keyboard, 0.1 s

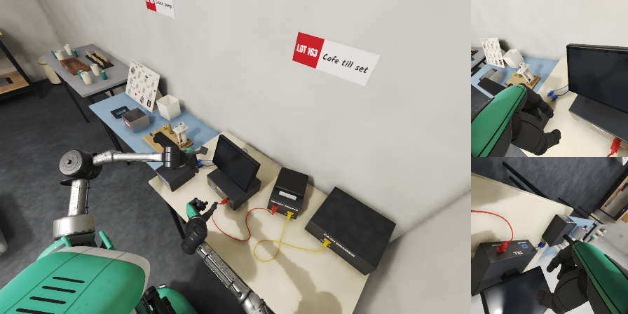R -83 727 415, 51 29 81, -79 51 32, 20, tips 15 22 124, 15 71 126, 6 43 74, -10 40 66, -21 39 60. L -150 689 569, 24 97 4, 15 1 -99, 12, tips 15 -28 124, 15 -65 125, 6 -44 74, -10 -41 66, -22 -39 60. Base. Camera 963, 2 74 68, 100 -2 0

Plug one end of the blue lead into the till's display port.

R> x1 B -4 13 -1.2
